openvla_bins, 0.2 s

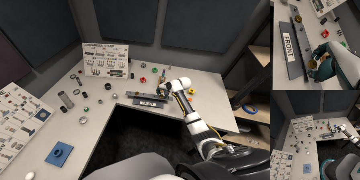R 198 40 831, 2 66 75, -60 -59 54, 36, tips 15 21 125, 24 73 126, 6 72 126, -10 40 66, -22 39 59. Base. Head -18 48. Camera 736, 0 -67 -75

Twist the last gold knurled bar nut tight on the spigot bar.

128 128 128 127 81 75 97 128 128 128 128 128 128 128 128 128 128 128 128 128 128 128 128 128 128 128 128
